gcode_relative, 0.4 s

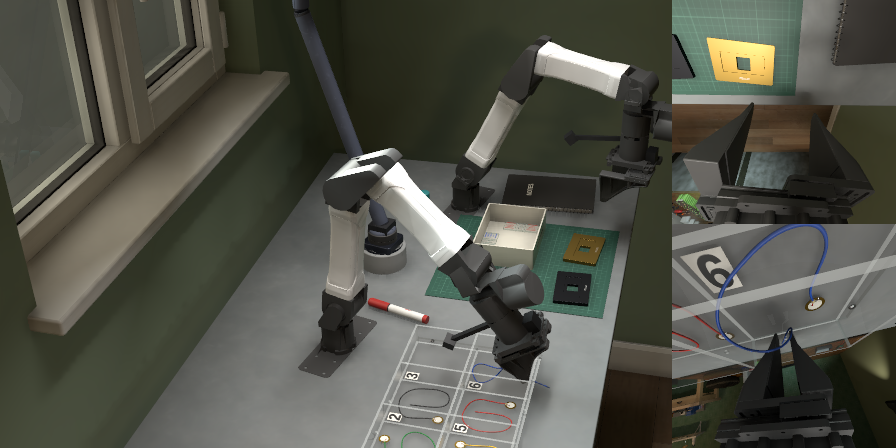R 424 -261 23, 51 23 -83, -27 96 10, 15. L 396 296 122, -2 2 -100, -3 100 2, 75. Camera 967 -1712 1253, -46 73 -50, 86 50 -6

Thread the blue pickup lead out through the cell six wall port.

T1 G91 G1 X3.7 Y-4.5 Z44.7 A-5.6 B11.2 C-1.3 S18.1
